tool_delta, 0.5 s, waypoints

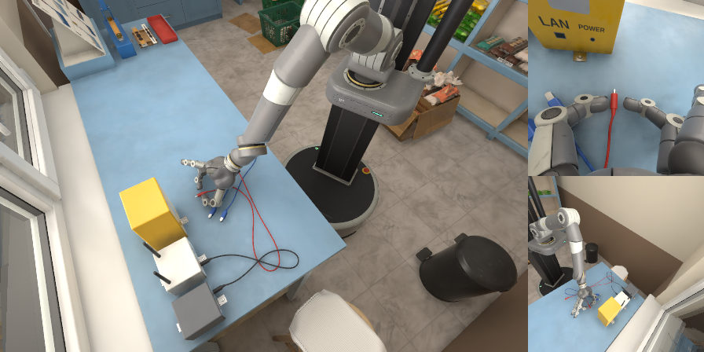R -226 795 451, -68 71 -19, -43 -17 89, 21, tips 0 -23 158, 30 124 157, 0 21 160, -30 124 158. Camera 1561, 0 84 55, 100 0 0

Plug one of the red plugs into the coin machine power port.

R499500500500500500486t500506500i500499501m500491500r500500500
